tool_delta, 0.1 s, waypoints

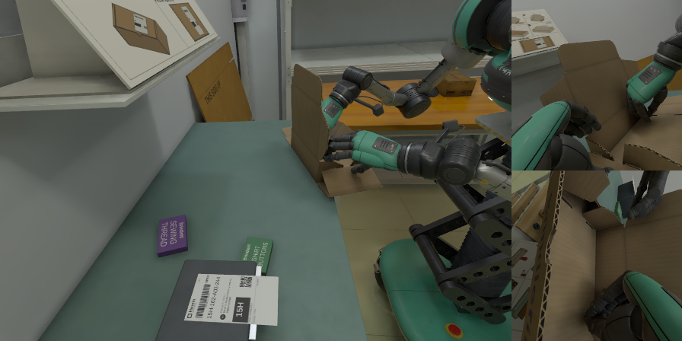R 131 377 725, -50 83 25, -47 -1 -89, 0, tips 11 39 124, 22 52 126, 4 51 125, -12 51 120, -28 48 109. L 186 333 549, -36 74 56, 72 60 -34, 55, tips 14 -15 126, 21 -82 126, 4 -87 125, -13 -87 122, -27 -88 110. Base. Camera 1201, -4 54 84, 100 7 0

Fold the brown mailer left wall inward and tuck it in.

R511501512500503497500t510534481i497479490m500491495r500499500l501499500 L493490508494487490466t502480495i500516498m500515499r500509500l500508500 B500500500
